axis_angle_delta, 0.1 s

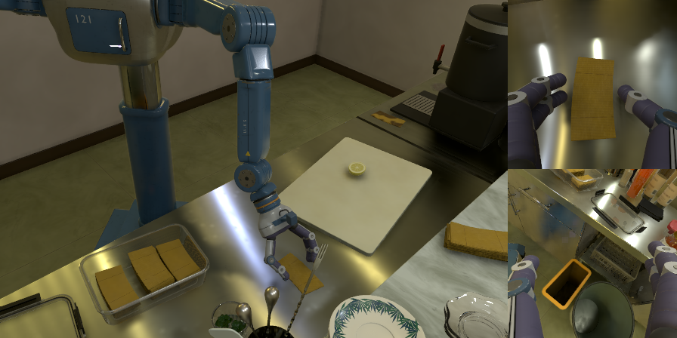R 624 -322 165, 29 81 -52, 94 -12 33, 126, tips 0 -75 146, 12 74 147, -12 74 147. L 595 564 30, 45 51 -73, 65 -75 -12, 62, tips 0 40 145, 12 -39 147, -12 -39 147. Camera 1290 490 816, -80 -5 -60, -9 100 4

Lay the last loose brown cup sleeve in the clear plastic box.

right position: 0.0 0.0 0.0
left position: 0.0 0.1 -0.5; rotation: 0.66 0.47 -0.58 0.1; gripper: 6.2; thumb: 0.0 0.0 0.0; index: 0.0 0.0 0.0; middle: 0.0 0.0 0.0
